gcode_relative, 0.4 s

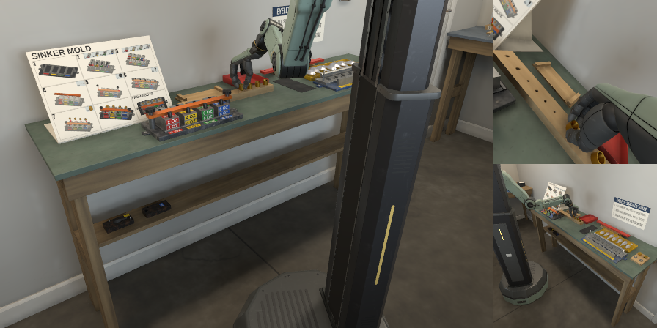R 190 -663 913, 2 -1 -100, 72 -70 2, 13, tips 20 41 148, 31 72 149, 8 73 149, -13 49 73. Base. Camera 336 900 1420, -9 -87 -49, -99 11 -1

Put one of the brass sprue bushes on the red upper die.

G91 G1 X44.7 Y36.9 Z23.8 A-0.1 B0.0 C4.9 S0.0
M100 (thumb) 0.7 3.5 -1.0
M100 (index) 0.1 -1.4 -0.3
M100 (ring) 0.0 1.3 -3.4
